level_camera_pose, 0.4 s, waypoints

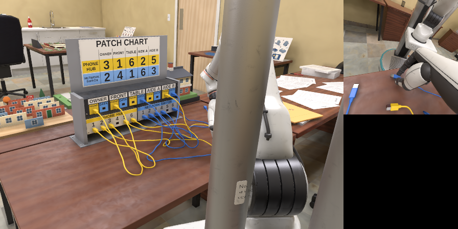R 243 469 887, 20 98 0, 3 0 -100, 2, tips 20 48 177, 24 77 179, 9 65 88, -14 61 78, -31 59 71. Base. Camera 508, 1 36 93, 100 -2 0
R561617472520598500503500400002t500500500i500500500m500500500r500500500l500500500 B500500500

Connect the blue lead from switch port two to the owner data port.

R551608472520598503513500401000t505522493i503478491m500499501r499501501l501500501
